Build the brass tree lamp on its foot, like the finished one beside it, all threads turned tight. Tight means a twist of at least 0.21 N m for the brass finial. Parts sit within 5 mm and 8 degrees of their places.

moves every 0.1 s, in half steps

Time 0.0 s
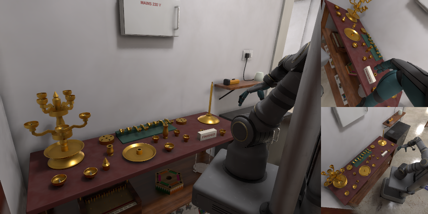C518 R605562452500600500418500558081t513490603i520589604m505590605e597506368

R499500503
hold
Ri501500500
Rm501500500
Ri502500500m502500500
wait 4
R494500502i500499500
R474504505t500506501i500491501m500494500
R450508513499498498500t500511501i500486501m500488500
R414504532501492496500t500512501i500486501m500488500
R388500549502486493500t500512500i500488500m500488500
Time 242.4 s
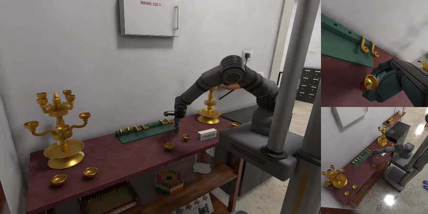C518 R527616504500600500509500600031t513517605i520561606m505560605e571520435

Rt501514497
R503488501
R506466504
R515436514500502500500
R531406529500508500500
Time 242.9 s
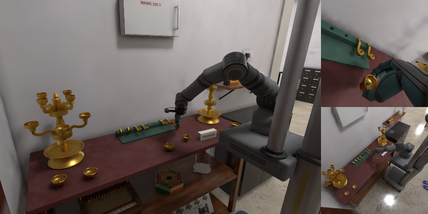C518 R528609506500600501509500600030t513517605i520560605m505559605e573517435

R549392544500518500500
R565390558500526500500
R575396565500534500500
R581402569502540499500
R583404569503544501500
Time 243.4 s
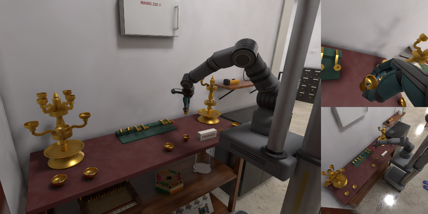C518 R543587518499600501531499595030t513517605i520560605m505559605e583505439

R583402569504546501500
R582400565502546499500
R581396563502546499500
R582396560502544499500
R582396558504540499500
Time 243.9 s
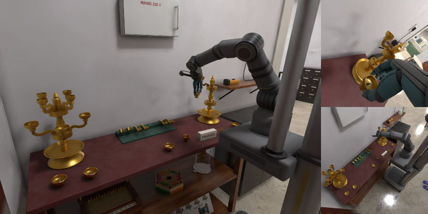C518 R560565531500600503560498580030t513517605i520560605m505559605e588499444

R587402561504536499500
R590408564504534499500
R594418565502530499500
R593430565502528499500
R581450557502522499500
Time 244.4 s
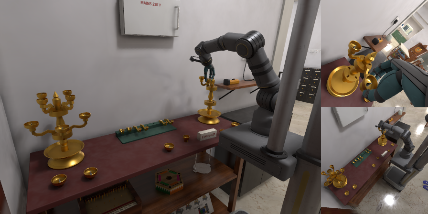C518 R579547544501600505577496564030t513517605i520560605m505559605e592497451

R562472544
R539490527
R520498514
hold
hold
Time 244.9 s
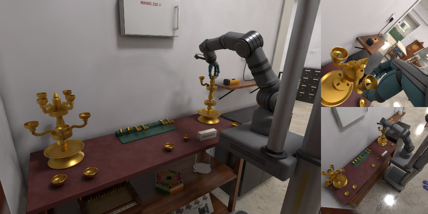C518 R585545549502600505579496561030t513517605i520560605m505559605e592497455

hold
R500500500500502500500
hold
R500502500
R502508499497502499500
R502514499
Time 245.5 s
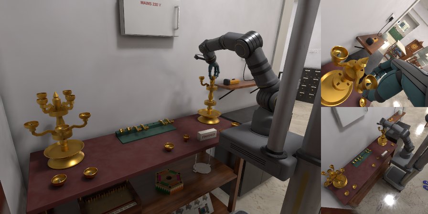C518 R585546549502600505580496560030t513517605i520560605m505559605e592497455

R503518501
R501518502
R501516502
R501512502
hold
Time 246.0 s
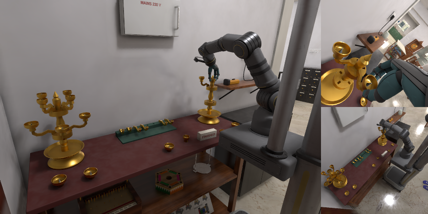C518 R585550549502600504580496560030t513517605i520560605m505559605e591498455

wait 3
Rt501511498i499494499m500495498
Rt500504500i500498500m500498500
Rt500499500i500501500m500501500
Rt500499500i500501500
Rt500499500i500502500m500502500
Rt500498500i500503500m500503500
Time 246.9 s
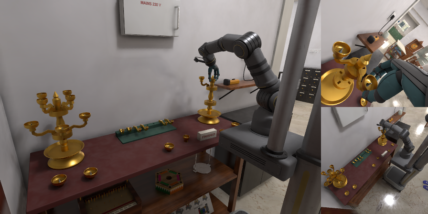C518 R585550549502600504580496560034t513515605i520562605m505561606e591498455

Rt500496500i500504500m500506500
Rt500497500
Rt500499500
hold
R501498502t500499500i500502500m500502500
R499490503t500497500i500504500m500503500
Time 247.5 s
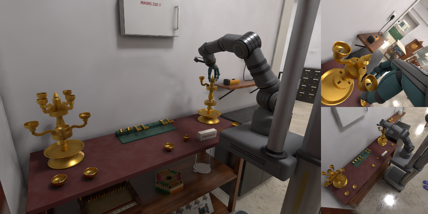C518 R585550549502600504580496560042t513512605i520566605m505567606e591498455

R497480503500502500500
R495474504
R495474504
R497482503
hold
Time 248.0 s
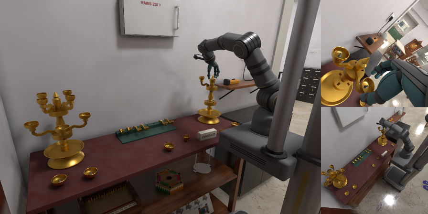C518 R584545549502600504581496559048t513509605i520569605m505569606e591498456

hold
hold
R484490501499486498500t500503500i500497500m500497500
R463484502497470499500t500509500i500492500m500491500
R430484501497448497500t500512500i500488500m500488500
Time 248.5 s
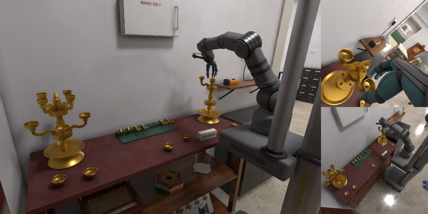C518 R581544549503600504574496567039t513514605i520565606m505565606e591497455

R406492499495430498500t500505499i499498499m500498499
R393504497494420496500t501518496i499491498m500492497
R392514495494416496500t500502500i500496500m500497500
R397526496496416495500t500507498i500495499m500495499
R403534496498416494500t502518494i499490498m500489497
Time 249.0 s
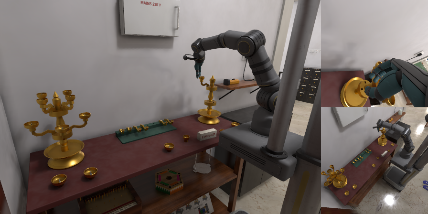C518 R559546548505600502525497597019t513525603i520556604m505557604e594495455

R409542495498416494500t500501500i500499500m500499500
R415548493498416494500t501511497i499495499m500495499
R421552492500414494500t499487504i501505502m500505503
R425554490500414494500t499490503
R430558486500416494500
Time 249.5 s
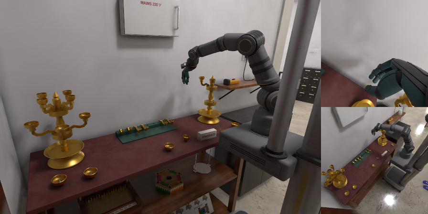C518 R541556546509599505464498593018t513525604i520556605m505555605e596495459

R433560483502416495500m500502500
R434562481502416495500t500498500
R438562479503414497500
R439564477503414497500
R440566474504416499500
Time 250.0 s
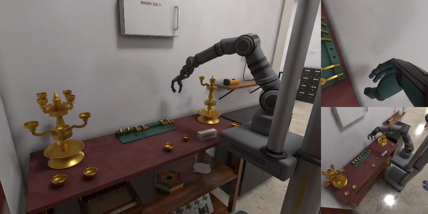C518 R527569542508599513416499555022t513522604i520556605m505556605e597497468

R441570472506416498500
R443572469506416498500
R445578468506414498500e490546575
R445582468504414501500
R446594468504414501500
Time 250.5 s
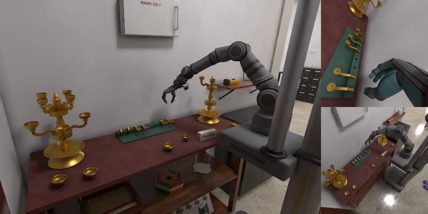C518 R514586535500598520400501495022t513522604i520556605m505557605e596505483

R449602469505416502500
R459612472505420502500
R467614478506430504500
R480596486503452503500
R491570493503474501500
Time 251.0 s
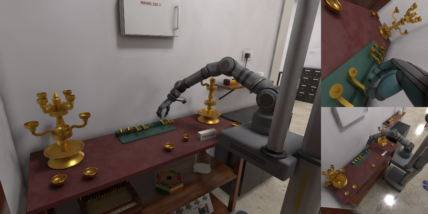C518 R506608531488597520414500448022t513522604i520556605m505557605e590524497

R499538496
hold
hold
hold
R501500502
hold
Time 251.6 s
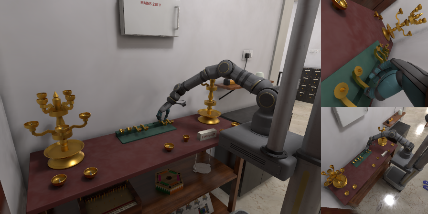C518 R506611530488597520416501446022t513522604i520556605m505557605e589528498

hold
hold
R503514501501500502500
R503528501t500501500i500499500
R503536501t500505499i500497499m500498499
R500532500501500502500t500501500i500499500m500499500
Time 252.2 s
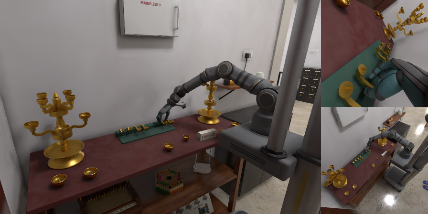C518 R506615530487597520416500446020t513523604i520556605m505556605e589530499

R500520500t500504500i500498500m500499500
Rt501506499i499497500m500497500
Rt500499500i500501500m500500501
Rt500501500i500498500m500498500
Rt499502500i500496500m500496500
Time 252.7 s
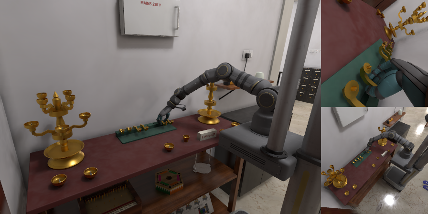C518 R506618530487597521416500446015t513526604i520554605m505554605e589532500

Rt500503501m500495500
Rt500503500i500495500m500495500
Rt500503500i500495500m500495500
Rt500505500i500495500m500495500
Rt500502500i500498500m500495500
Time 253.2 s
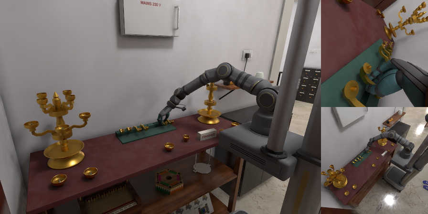C518 R506618530487597521416500446005t513529605i520547606m505547606e589532500

Rm500499499
Rt501506497i499497498m500498498
Rt501509497i499496498m500498498
R501496502
R501482502i499495499m500496499
R501468502
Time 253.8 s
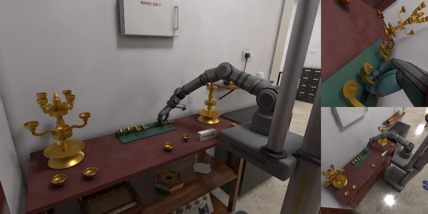C518 R506617531487597521416500446004t513530604i520547605m506547605e589532500

R502460499
R502462499m499496498
R502472499
hold
hold
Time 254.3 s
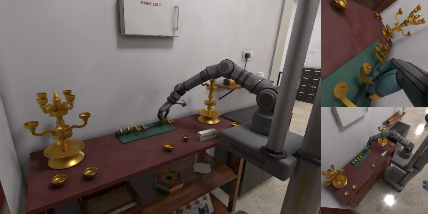C518 R506611530487597521416500446004t513530604i520546606m505547605e590528499

hold
hold
R510478499498502501500
R522456497
R552434490498506501500
R583426484497510499500
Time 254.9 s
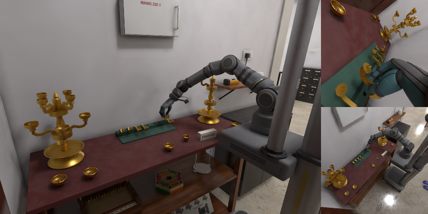C518 R511604529487597520415499448004t513530604i520547606m505547605e593522498

R611430478496518499500e582394463
R625440476495526498500
R634452477493534498500
R637460480493538498500
R642466487494536500500
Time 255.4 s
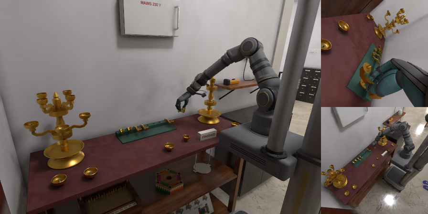C518 R537592525491598519406498467004t513530604i520546606m505547605e612501488

R642472493494530500500
R642476501493520498500
R642480508493508498500
R643484516494494500500
R642486525494480500500
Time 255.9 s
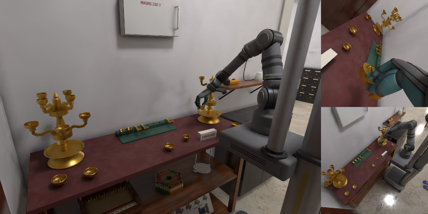C518 R567588525493598516403497476004t513530604i520546606m505547605e624492475

R640486536494470500500
R638486549493464498500
R627482568493466498500
R614480583493470498500
R587474597495478498500
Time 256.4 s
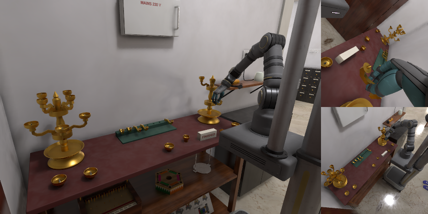C518 R593584538490599510411495454004t513530604i520546606m505547605e631495482

R556474601496484499500
R528482586497492499500
R508494561
R500500532
R498500513
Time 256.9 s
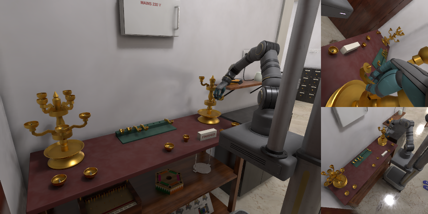C518 R598581552490599508414495450004t513530604i520546606m505547605e634504493

hold
hold
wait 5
R498502501
R496504501t500508497
R496506501
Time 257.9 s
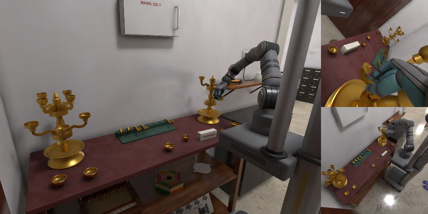C518 R598582552490599508414495450004t513530604i520546606m505547605e634504494

R498506501
R498508501
R500510500
R500512500
R500510500
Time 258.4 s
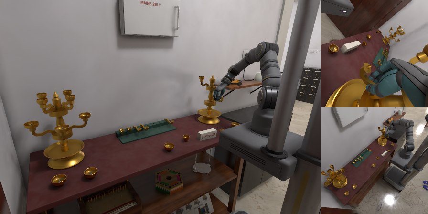C518 R598584552490599508414495450004t512530604i520546606m505547605e634505494

R500506500
hold
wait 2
R500502500501500502500
R500506500
R500512500503500503500
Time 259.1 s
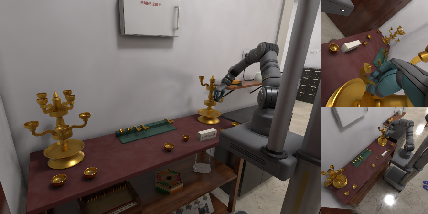C518 R598585552489599508414495450004t512530604i520546606m505547605e634505495

R502516499504502505500
R502516499504502505500
R502512499502502506500
R500508500
hold
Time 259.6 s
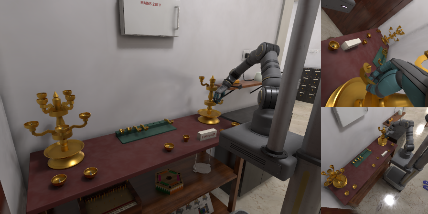C518 R598588552486598510413493451004t512530604i520546606m505547605e635506495

hold
hold
R506500504500488500500t501513496i499493497m500494497
R511500507500478500500t502519493i498490496m500491496
R511500507500478500500t502520492m500491495
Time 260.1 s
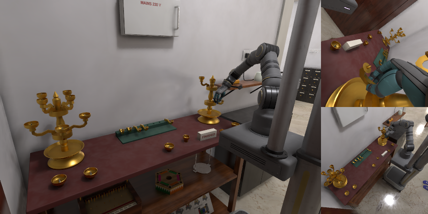C518 R599588552485598510416493446003t512531604i520546605m505547605e636507496

hold
Rt502518493i497489495
Ri497488495
R503500503
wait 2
R506500504500494500500
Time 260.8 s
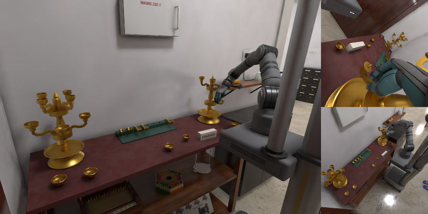C518 R599588553484598509419492441002t513532604i520547606m506547605e635509498

R508500506500490500500
R508500506
R508498506
R508500504502498499500
Rt501515493i497486494m498489494
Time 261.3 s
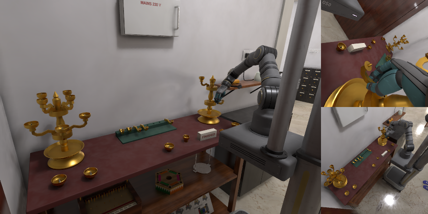C518 R599588553484598508422492437002t513533604i520548606m506548605e635510499

R508500504
hold
R508500506499498498500
R510498509499494498500
R511498509500492500500
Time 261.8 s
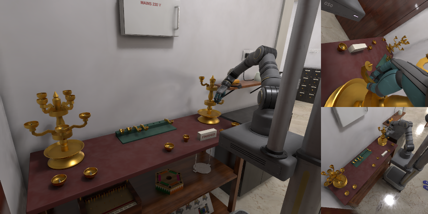C518 R599588553484598507424492436002t513533603i519549606m504548605e635510499

hold
hold
Rt501514495i498484494
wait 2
R509500507t500507497i498492497m500494497
Rt500500499i499500500m500499500
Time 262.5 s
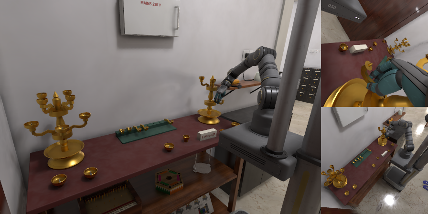C518 R600588553483598507426492434003t513534604i520550607m504549606e635511500

R509500507501500497500t500499500i499501500m500501500
R508500506t500498500i499501500m500501500
Rt500497500i499500499m500500499
Rt500496500i499500499m500500499
Rt500495500i500501498m500501498
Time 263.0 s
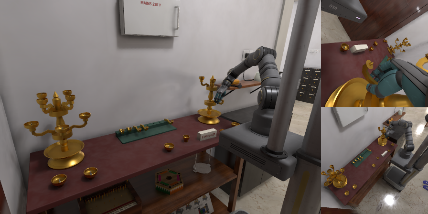C518 R600588554484598507426493433012t513530603i519556607m504554606e635511500

Rt500495501i500500498m501501498
Rt500496501i500498498
Rt500497501i500497498
R499492498t500495500i501499498m502502499
R491478493499500503500t500496500
R487468488
